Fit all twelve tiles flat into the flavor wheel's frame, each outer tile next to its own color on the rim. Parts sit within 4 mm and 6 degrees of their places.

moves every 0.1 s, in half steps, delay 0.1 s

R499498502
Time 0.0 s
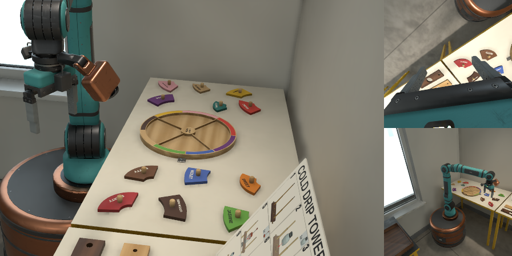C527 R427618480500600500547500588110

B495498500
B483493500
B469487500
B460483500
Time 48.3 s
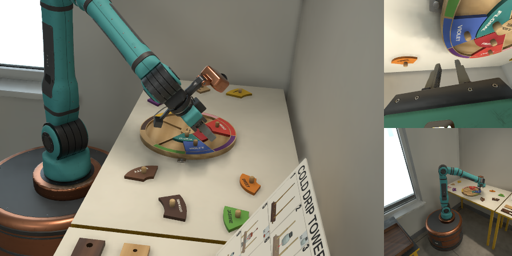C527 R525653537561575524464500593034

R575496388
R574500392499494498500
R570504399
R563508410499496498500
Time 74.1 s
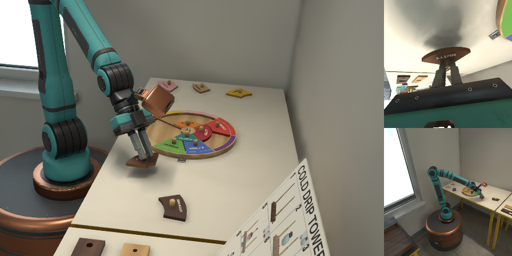C527 R478658516543576452574500567013

R533468613500450500500
R533482617502448499500
R535490618502446499500
R535496618502446499500
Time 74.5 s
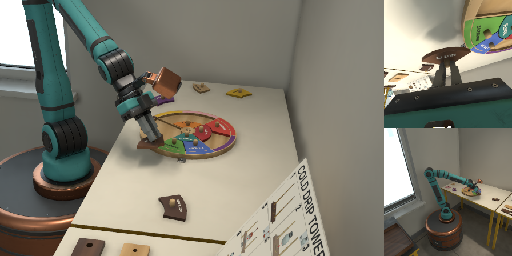C527 R483653533554576464555501584013

R535498620501446498500
R533500619500448500500
R533500619502448501500
R531502617502448501500
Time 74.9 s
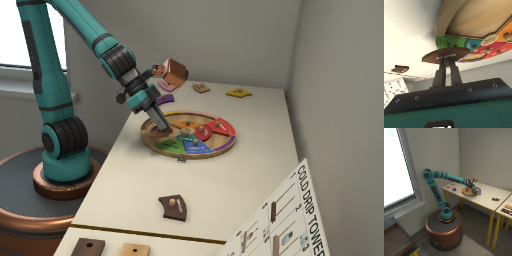C527 R489653552562576480529501596013

R529506612502450499500
R527514603502454499500
R522520591502458499500
R517532571502468501500
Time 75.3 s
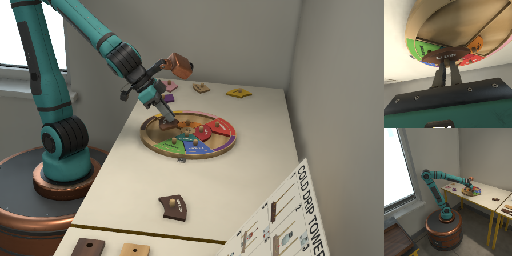C527 R493654569565576497503501600013

R512540553502476501500
R508540531
R504534516
R500522506
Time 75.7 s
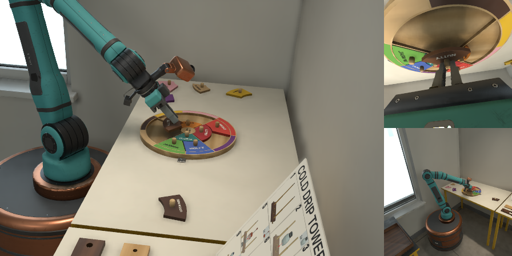C527 R496660577564576506490500600013

hold
hold
R498500501
hold
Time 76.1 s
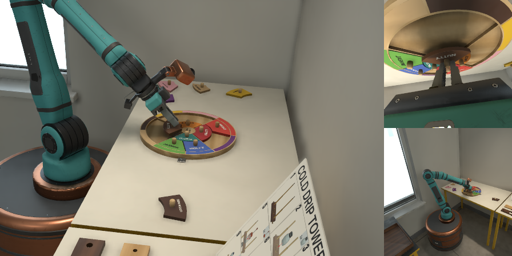C527 R496663577564576507490500600013

hold
hold
hold
R498498499
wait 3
R498502501
R498504501
R498508501
R498512501
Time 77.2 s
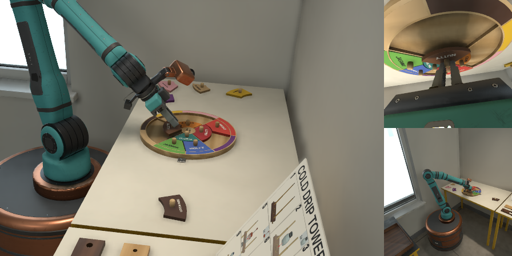C527 R496663577564577507490500599013

R500512500
R504512501
R504510501
R502506501
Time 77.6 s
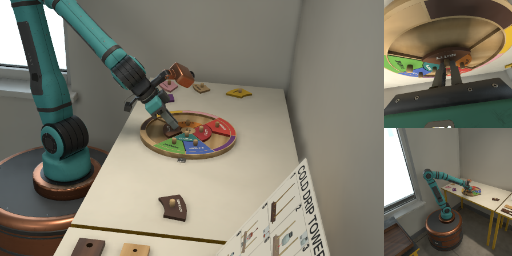C527 R496666577564577507490500600013

hold
hold
R498500499500498500521
hold
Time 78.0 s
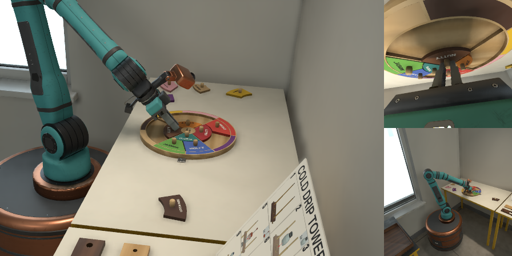C527 R496666577564576507490500599013

hold
hold
R498496501
R498484501
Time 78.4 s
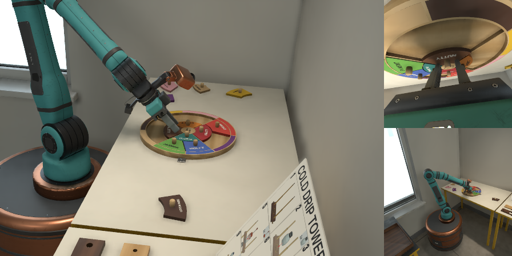C527 R496666577564576507489500599034

R499468504
R506450514500496500500
R519438530500492500500
R538438558500482500500
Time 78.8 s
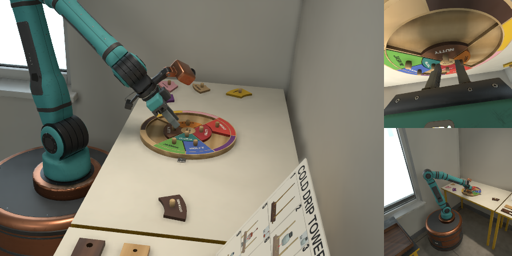C527 R497662578564577508488500599034

R553444584498474499500
R566460606501466498500
R575474617501462498500
R577486624501458498500
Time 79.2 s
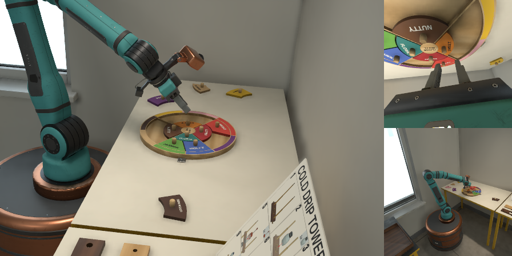C527 R505654591562577516475500597034

R581492627501458498500
R581496627502458499500
R581498627502458499500
R579498626502458499500
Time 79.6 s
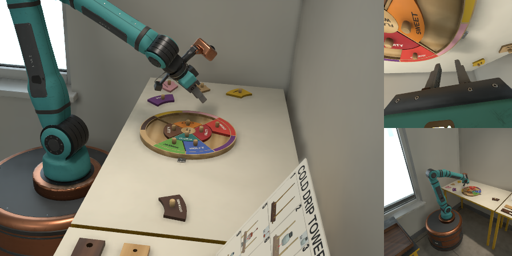C527 R518653610557577529454501589034

R579498626502458499500
R579498626502458499500
R579498626502458499500
R579498626502458499500
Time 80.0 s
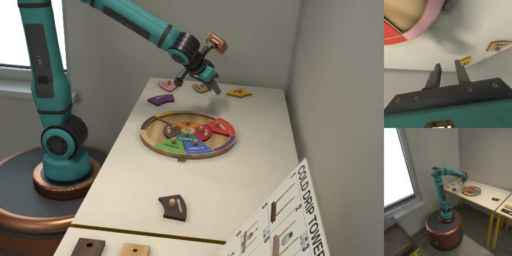C527 R530653629550576541436501577034

R577500624502458499500
R576502621502460499500
R573504616502462499500
R568506606502466499500
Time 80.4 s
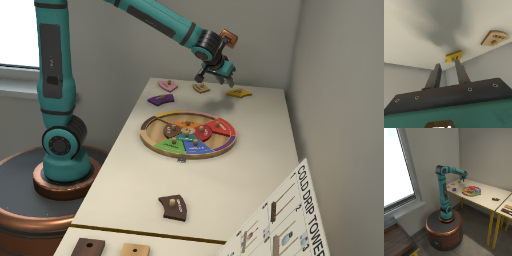C527 R543653648540576551420500561034

R559510593502468499500
R549514578502474499500
R539520561502480499500
R525522542502486501500
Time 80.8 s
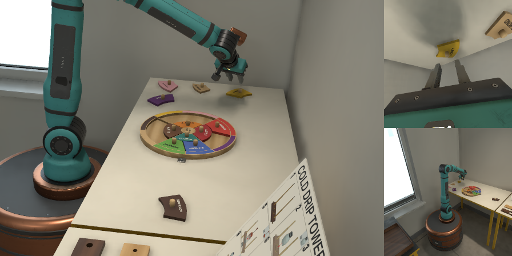C527 R552655663531576557412500547034

R517520528502490501500
R508514515
R502508507
R499504502
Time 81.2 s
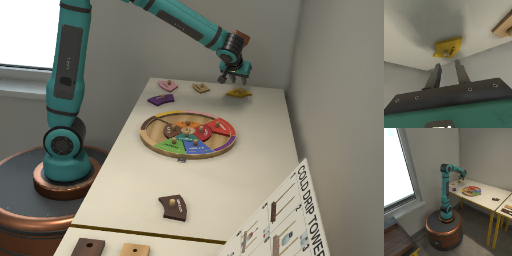C527 R555658667527576560409500542034

hold
hold
hold
hold
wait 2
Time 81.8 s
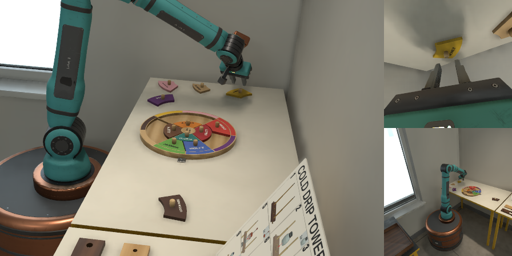C527 R556659668527575560409500542034

R497496497
hold
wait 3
R502508507
R505518512501500498500
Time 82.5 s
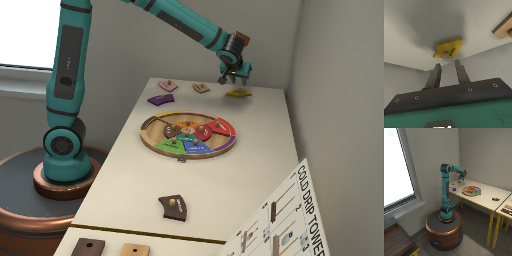C527 R555659667527575560409500542034

R509530519
R511536522
R509534521
R507530519
